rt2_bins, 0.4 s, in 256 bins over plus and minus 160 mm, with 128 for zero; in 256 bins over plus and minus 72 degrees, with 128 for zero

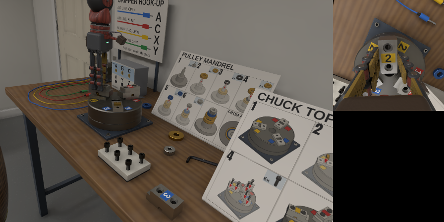R 510 -177 142, -1 0 -100, 99 12 -1, 35. Camera -149 -656 408, 87 28 -41, 35 -93 11

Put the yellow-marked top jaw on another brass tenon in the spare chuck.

0 126 129 128 128 128 128 255
